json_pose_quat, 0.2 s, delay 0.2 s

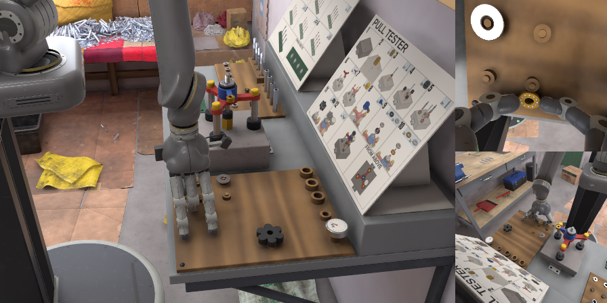R 360 -250 8, 0 0 -100, -1 -100 0, 25, tips 0 -27 158, 30 118 162, 0 21 159, -30 116 164. Camera 220 -1124 716, 22 81 -55, 97 -26 0
{"arm": {"position": [0.360, -0.250, 0.008], "rotation": [0.002, -1.000, 0.006, 0.000], "gripper": 0.025, "thumb": [0.000, -0.027, 0.158], "index": [0.030, 0.118, 0.162], "middle": [0.000, 0.021, 0.159], "ring": [-0.030, 0.116, 0.164]}}

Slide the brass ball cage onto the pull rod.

{"arm": {"position": [0.360, -0.249, 0.026], "gripper": 0.010, "thumb": [0.000, -0.023, 0.156], "index": [0.030, 0.106, 0.171], "middle": [0.000, 0.016, 0.158], "ring": [-0.030, 0.105, 0.171]}}
